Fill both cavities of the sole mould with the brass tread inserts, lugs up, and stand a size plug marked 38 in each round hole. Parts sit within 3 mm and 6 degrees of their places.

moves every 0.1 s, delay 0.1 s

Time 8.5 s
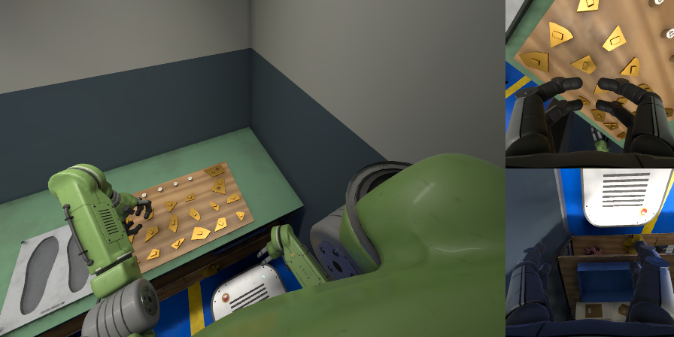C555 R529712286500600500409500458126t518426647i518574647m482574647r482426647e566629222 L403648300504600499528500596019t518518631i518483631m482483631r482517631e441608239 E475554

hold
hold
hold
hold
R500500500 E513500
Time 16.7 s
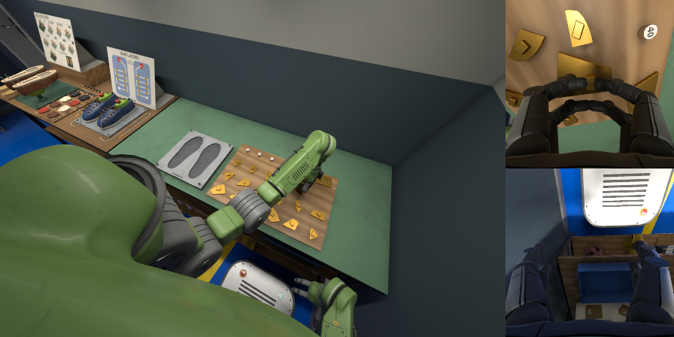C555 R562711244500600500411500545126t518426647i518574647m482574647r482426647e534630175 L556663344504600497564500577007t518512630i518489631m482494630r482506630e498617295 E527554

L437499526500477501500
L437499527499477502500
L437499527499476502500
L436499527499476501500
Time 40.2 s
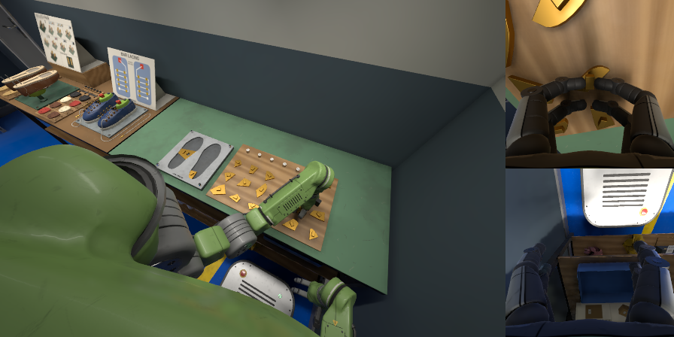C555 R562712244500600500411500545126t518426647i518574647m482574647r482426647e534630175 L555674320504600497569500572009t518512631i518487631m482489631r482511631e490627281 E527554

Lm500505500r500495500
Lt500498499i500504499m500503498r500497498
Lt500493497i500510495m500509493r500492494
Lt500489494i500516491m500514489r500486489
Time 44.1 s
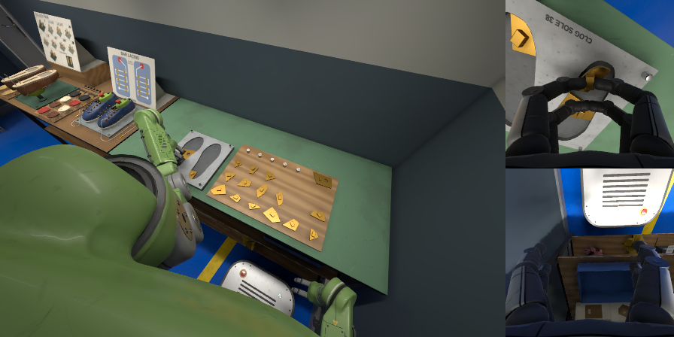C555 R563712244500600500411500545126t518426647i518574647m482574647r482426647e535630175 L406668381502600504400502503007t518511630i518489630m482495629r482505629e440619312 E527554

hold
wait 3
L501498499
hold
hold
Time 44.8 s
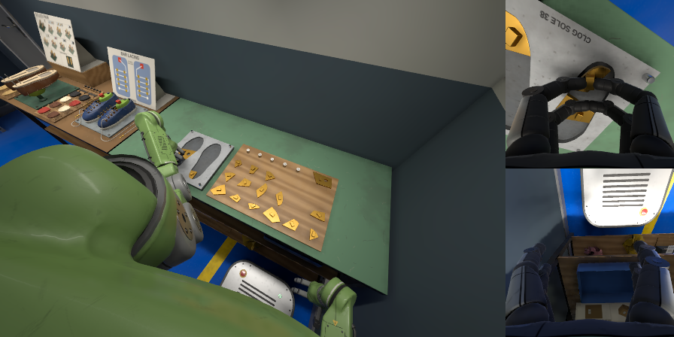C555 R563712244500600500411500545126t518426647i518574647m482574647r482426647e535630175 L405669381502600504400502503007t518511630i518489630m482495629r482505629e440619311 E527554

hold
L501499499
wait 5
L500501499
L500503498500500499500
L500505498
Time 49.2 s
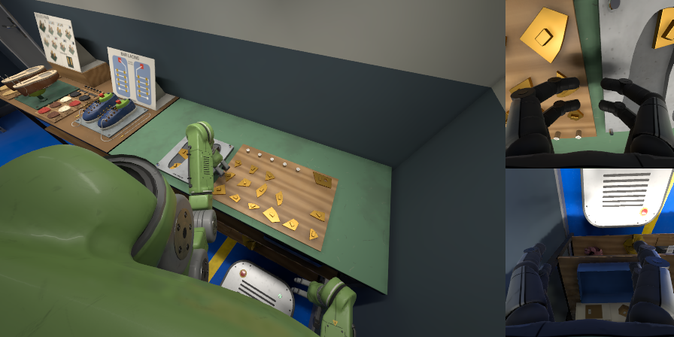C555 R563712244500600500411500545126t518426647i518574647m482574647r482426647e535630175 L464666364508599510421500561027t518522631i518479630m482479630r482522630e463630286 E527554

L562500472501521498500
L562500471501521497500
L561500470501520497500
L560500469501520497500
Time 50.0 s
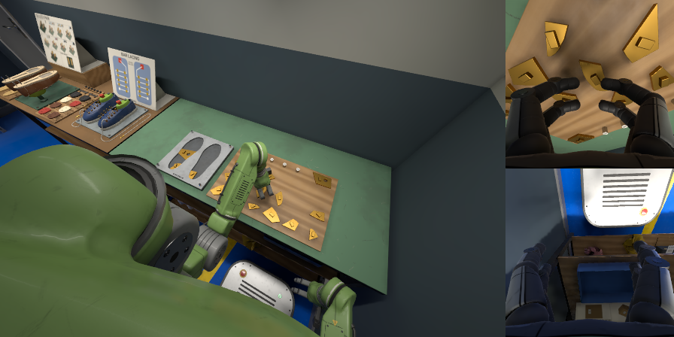C555 R563712244500600500411500545126t518426647i518574647m482574647r482426647e535630175 L517665338518598505471500596027t518522631i518479630m482479630r482522630e470633273 E527554

L555499461500521496500e510501500
L554499460500521496500
L552500458499520496500
L549499455499520496500
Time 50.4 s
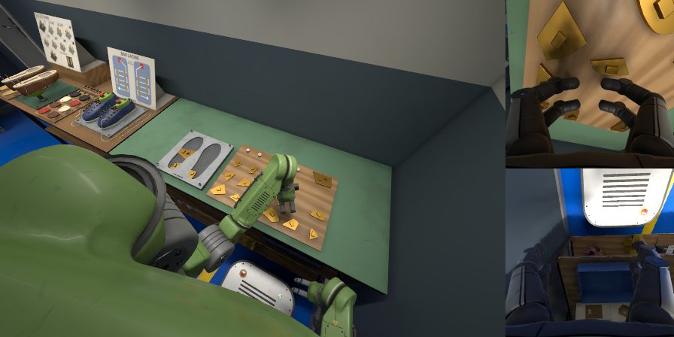C555 R563711244500600500411500545126t518426647i518574647m482574647r482426647e535630175 L541665322522598500501500600027t518522631i518479630m482479630r482522630e475632273 E527554

L546499452499520497500
L539500454499519497500
L531499458499517497500
L521500466499513497500
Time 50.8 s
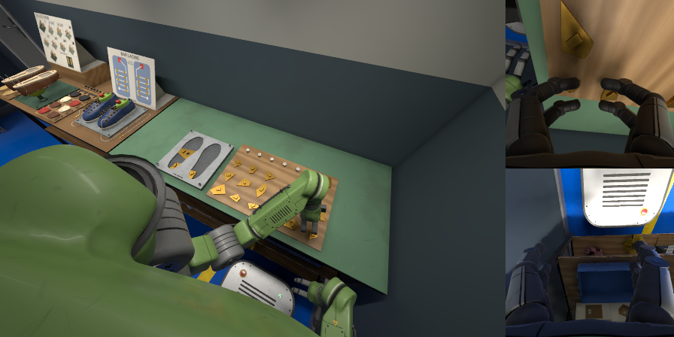C555 R562711244500600500411500545126t518426647i518574647m482574647r482426647e534630175 L560665302524597493530500596027t518522631i518479630m482479630r482522630e482632273 E527554

L512499477499508498500
L505499487499504499500
L502499495
hold
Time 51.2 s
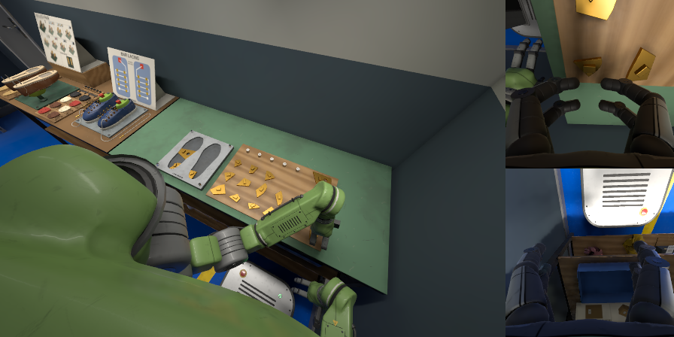C555 R562711244500600500411500545126t518426647i518574647m482574647r482426647e534630175 L567664291524596489542500591027t518521631i518479630m482479630r482522630e485632272 E527554

L500500500500500499500
hold
L499500500
hold
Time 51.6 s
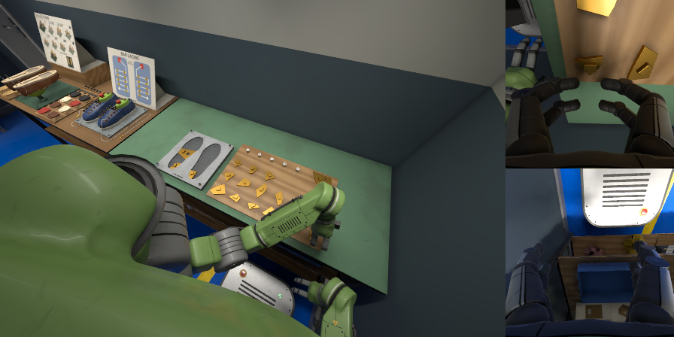C555 R562711244500600500411500545126t518426647i518574647m482574647r482426647e534630175 L567664291525596488542500591027t518521631i518479630m482479630r482522630e484632272 E527554

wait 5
L499500500
L498500501
hold
hold
hold
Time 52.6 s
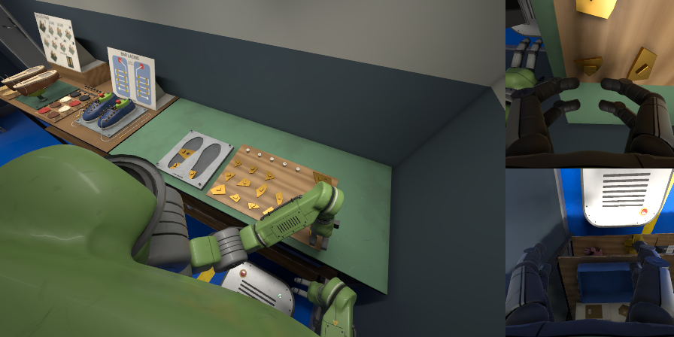C555 R562711244500600500411500545126t518426647i518574647m482574647r482426647e534630175 L567665291525596488542500591027t518521631i518479630m482479630r482522630e484632272 E527554

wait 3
L500503500
L499507500
L499512499
L499516499t500496500i500503500m500503500r500497500
L499514500t500494500i500505500m500505500r500495500
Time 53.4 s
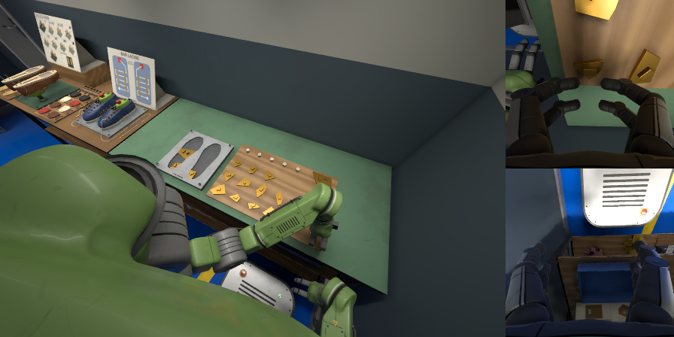C555 R562711244500600500411500545126t518426647i518574647m482574647r482426647e534630175 L567668291525596489542500591027t518521631i518479630m482479630r482522630e483634272 E527554

L499509500
L499506500t500497500i500505500m500505500r500495500
L499504500t500503500i500505500m500505500r500495500
L499503500i500499500m500505500r500495500
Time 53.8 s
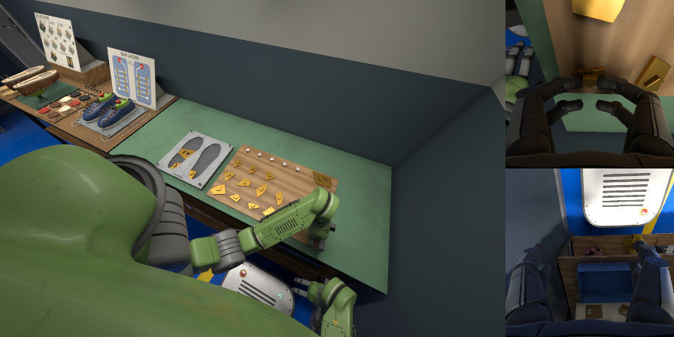C555 R562711244500600500411500545126t518426647i518574647m482574647r482426647e534630175 L567672291525596488542500591018t518516631i518483630m482483630r482517630e482635271 E527554

Li500499500m500505500r500495500
Lm500505500r500495500
Lm500505500r500495500
Lm500505500r500495500
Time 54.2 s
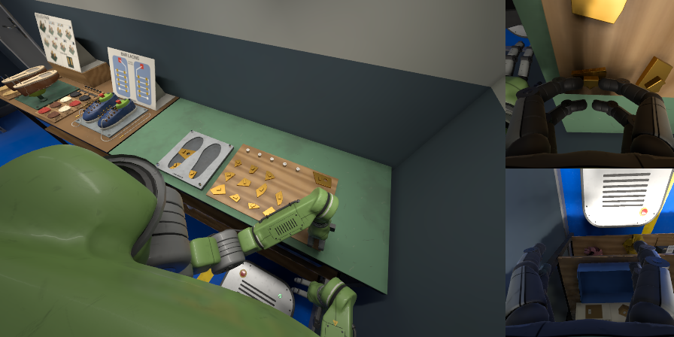C555 R562711244500600500411500545126t518426647i518574647m482574647r482426647e535630176 L567673291525596489542500591019t518518630i518484630m482489630r482511631e482635271 E527554

Lm500505500r500495500
Lt500495499i500506498m500505497r500495497
Lt500491496i500512494m500510492r500490492
Lt500488494i500516491m500515488r500485488
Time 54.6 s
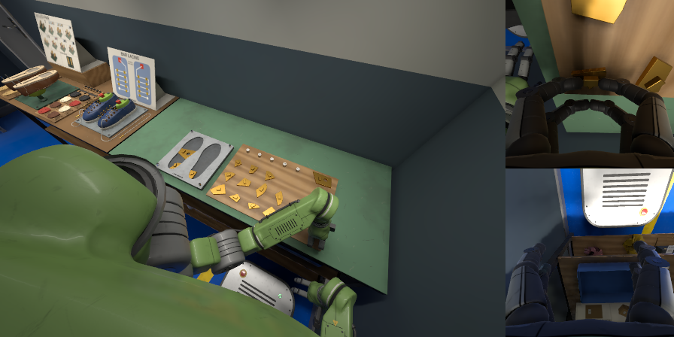C555 R562711244500600500411500545126t518426647i518574647m482574647r482426647e534630175 L567673291525596489542500591018t518518630i518484630m482494631r482507631e482635271 E527554

Lm500514490
Lt500488495i500517492m500516490r500484490
L499499500
L499495500i500517491
L499489501t500490495i500516492m500513491r500486491
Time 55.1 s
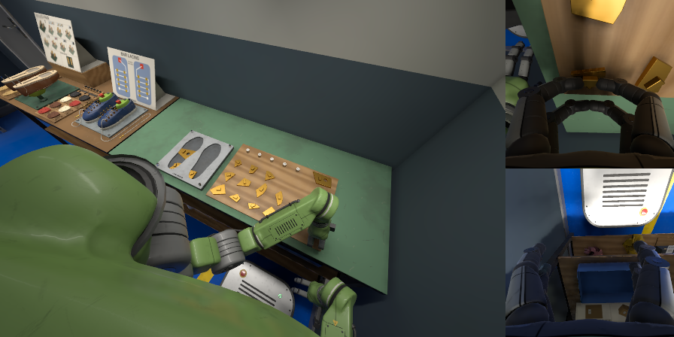C555 R562711244500600500411500545126t518426647i518574647m482574647r482426647e534630175 L566673291525596488542500591015t518515630i518485630m482494630r482506630e482635271 E527554

L499480506500497500500t500494498i500511495m500509495r500491495
L497475514500494500500t500496498i500509496m500507496r500493496
L492481527500490500500t500495497i500510495r500492495
L485490539500485500500t500493496i500512494m500509494r500490494
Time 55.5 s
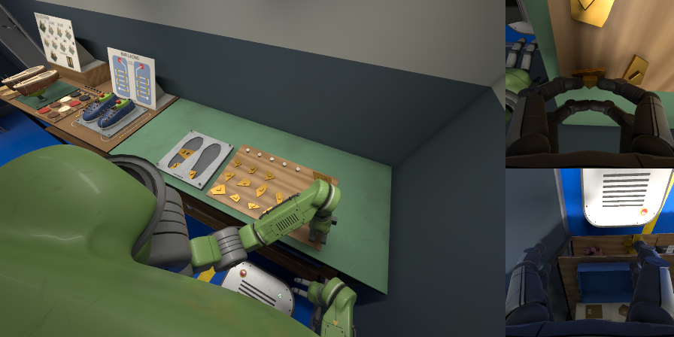C555 R562711244500600500411500545126t518426647i518574647m482574647r482426647e534630175 L565664296526596490537500593015t518516631i518485630m482494630r482506630e484633273 E527554

L476496548500479500500t500491495i500513493m500511493r500489493
L467499552500476501500i500515492m500513492r500487492
L460499552500475501500t500489493i500516490m500514490r500486490
L455500549500475500500t500488493i500518489m500516489r500484489
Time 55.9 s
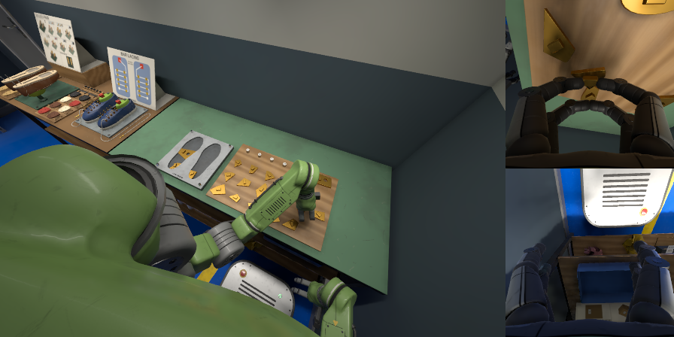C555 R562711244500600500411500545126t518426647i518574647m482574647r482426647e534630175 L554663317528596498506501600015t518515631i518485630m482494630r482506630e481633275 E527554

L452500546501475500500
L450500544501475501500
L448499542500475501500
L446500540500474501500
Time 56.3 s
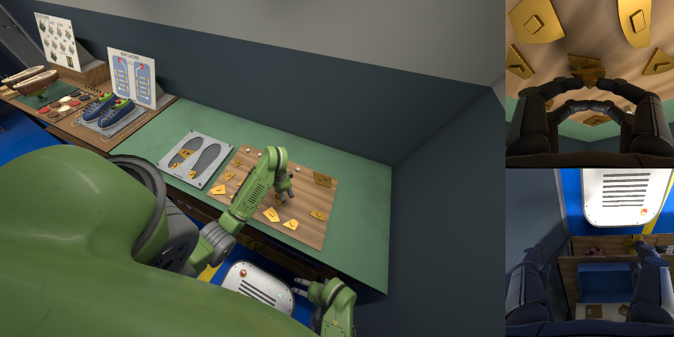C555 R563711244500600500411500545126t518426647i518574647m482574647r482426647e534630175 L533663337527596508469501595015t518515630i518485630m482494630r482506630e474634276 E527554

L445500538501474501500
L443500537501475501500
L442500535500475501500
L442500533500474501500
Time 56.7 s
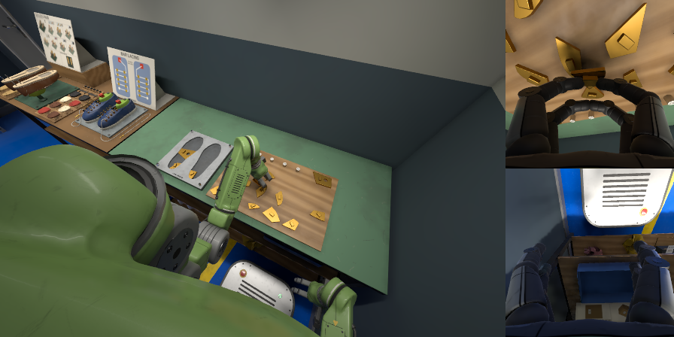C555 R563711244500600500411500545126t518426647i518574647m482574647r482426647e535630175 L509663354523596517436502577015t518515630i518485630m482494630r482506630e470635278 E527554

L440500532500474501500
L439499530500474501500
L439499528500475501500
L438500527501475501500
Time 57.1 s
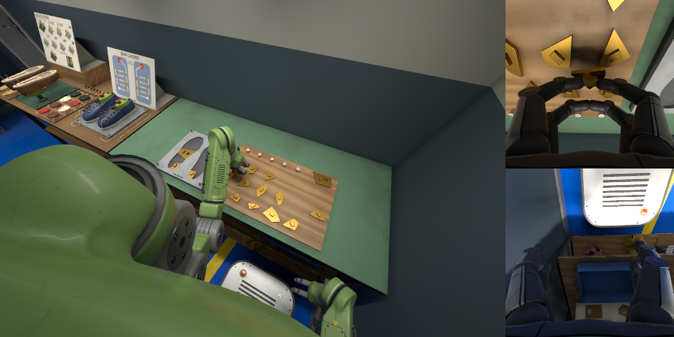C555 R563711244500600500411500545126t518426647i518574647m482574647r482426647e535630175 L483663368515596523412502547015t518515630i518485630m482494630r482506630e467635283 E527554

L437499526501474501500
L437499523500474501500
L436499521500475502500
L435499519500474501500
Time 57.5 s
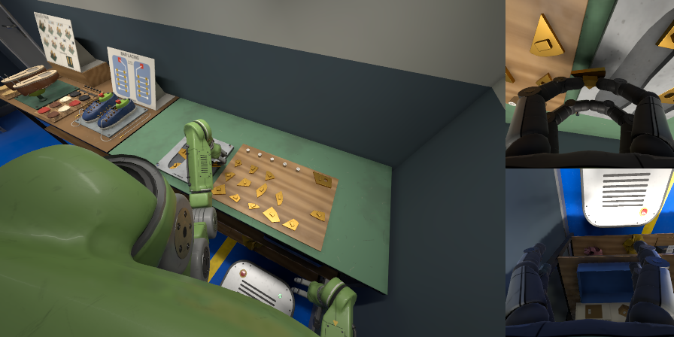C555 R563711244500600500411500545126t518426647i518574647m482574647r482426647e535630175 L455663378505596527401502510015t518515630i518485630m482494630r482506630e462633290 E527554

L435499517500474501500
L434499514501474501500
L433498510501475501500
L435498505500475501500
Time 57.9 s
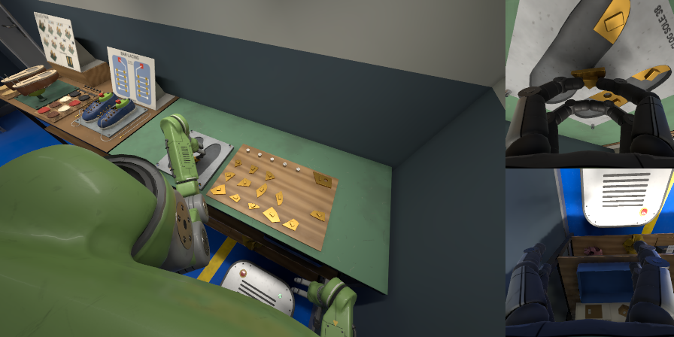C555 R563711244500600500411500545126t518426647i518574647m482574647r482426647e535630175 L426663385495596526404503472015t518515630i518485630m482494630r482506630e453631299 E527554

L440498499500477501500
L448499495501480501500
L462501492501485501500
L476503491500489501500
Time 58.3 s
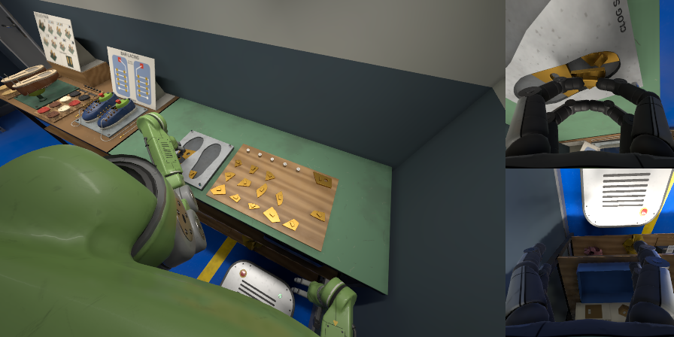C555 R563711244500600500411500545126t518426647i518574647m482574647r482426647e535630175 L401663385487596524417503444015t518515630i518485630m482494630r482506630e444627305 E527554

L488506494
L496507498500498501500
L500504500
hold
